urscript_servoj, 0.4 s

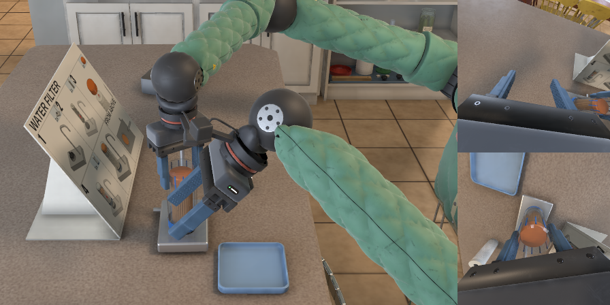R joints 110 5 -96 75 -70 91 -51, 805 202 149, 0 0 -100, 86 50 0, 59. L joints 93 68 -66 112 -112 84 45, 797 447 247, 70 5 -71, 7 -100 0, 72. Torso joints 530. Camera 749 1159 781, -3 -86 -52, -100 3 1
servoj([1.9193, 0.0936, -1.6727, 1.3100, -1.2266, 1.5928, -0.8954]) # right
rq_move(119) # right
servoj([1.6258, 1.1887, -1.1448, 1.9491, -1.9520, 1.4577, 0.7836]) # left
rq_move(88) # left
set_torso([0.530])

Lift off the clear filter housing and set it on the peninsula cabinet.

servoj([1.9243, 0.0944, -1.6686, 1.3094, -1.2232, 1.5993, -0.8952]) # right
rq_move(143) # right
servoj([1.6265, 1.1892, -1.1443, 1.9511, -1.9519, 1.4587, 0.7847]) # left
